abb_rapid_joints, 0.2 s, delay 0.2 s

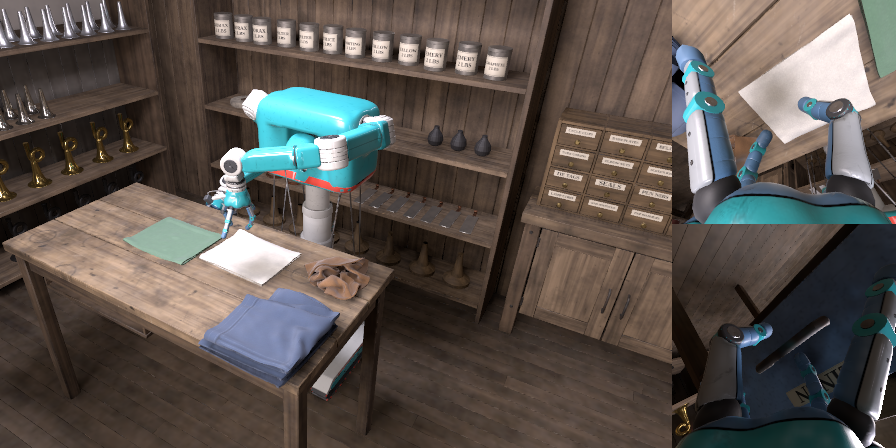R joints -42 7 22 99 89 -34 -84, 185 -462 675, 82 2 -58, 58 3 82, 39, tips 0 -26 123, 96 0 108, 0 26 123, -92 0 112. L joints 96 23 -86 74 -81 80 -11, 492 19 978, 0 0 -100, 20 -98 0, 45, tips 0 29 123, 92 0 112, 0 -29 123, -96 0 108. Torso joints 469. Base. Camera 1506 957 1774, -75 -43 -50, -51 86 3
T_ROB_R: MoveAbsJ [-42.4,6.5,21.6,99.0,89.5,-33.7,-83.9], vmax, fine, tool0;
T_ROB_R: g_MoveTo 39.4;
T_ROB_R: Set_thumb [0.0,-26.4,123.1];
T_ROB_R: Set_index [96.5,0.0,108.3];
T_ROB_R: Set_middle [0.0,26.4,123.4];
T_ROB_R: Set_ring [-92.1,0.0,112.1];
T_ROB_L: MoveAbsJ [95.8,23.5,-85.5,73.5,-80.6,80.1,-10.7], vmax, fine, tool0;
T_ROB_L: g_MoveTo 44.8;
T_ROB_L: Set_thumb [0.0,29.3,123.4];
T_ROB_L: Set_index [92.0,0.0,112.2];
T_ROB_L: Set_middle [0.0,-29.0,123.1];
T_ROB_L: Set_ring [-96.2,0.0,108.3];
Set_torso [468.9];
Set_base [0.0,0.0,0.0];

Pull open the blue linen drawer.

T_ROB_R: MoveAbsJ [-41.3,6.6,21.3,98.0,88.9,-33.2,-83.7], vmax, fine, tool0;
T_ROB_R: Set_thumb [0.0,-26.2,123.1];
T_ROB_R: Set_index [95.9,0.0,108.1];
T_ROB_R: Set_middle [0.0,26.5,123.4];
T_ROB_R: Set_ring [-96.0,0.0,108.3];
T_ROB_L: Set_thumb [0.0,29.4,123.4];
T_ROB_L: Set_index [95.9,0.0,108.3];
T_ROB_L: Set_middle [0.0,-29.1,123.1];
T_ROB_L: Set_ring [-95.7,0.0,109.0];
